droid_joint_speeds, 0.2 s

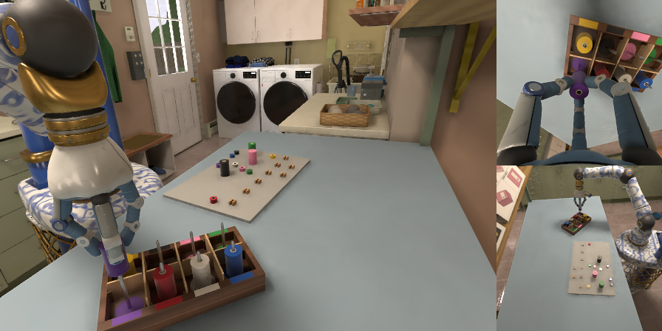R joints 59 50 73 75 -48 88 -31, 546 -188 132, -1 -1 -100, 77 64 -2, 22, tips 0 -19 146, 16 9 146, -17 9 146. Torso joints 484. Base. Camera 876 -316 365, -55 74 -39, 81 58 -5

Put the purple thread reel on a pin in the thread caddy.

[0.02, -0.01, 0.00, 0.05, -0.01, -0.05, 0.01, 0.95, 0.000, 0.000, 0.000, 0.000, 0.000, 0.000, 0.000, 0.000, 0.000, 0.000, 0.000, 0.000, 0.00]
